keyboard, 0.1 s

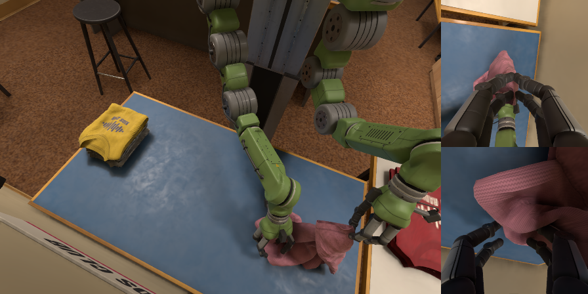R 215 766 102, 8 90 -42, 98 0 19, 42, tips 19 -29 147, 18 29 147, -18 29 147, -18 -29 147. L 378 550 102, -18 90 -40, -37 -44 -82, 0, tips 18 3 147, 18 -6 149, -18 -7 148, -18 8 148. Base. Camera 1615, 5 85 53, 100 -6 0

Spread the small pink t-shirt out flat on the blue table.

R> a1 f1 s1
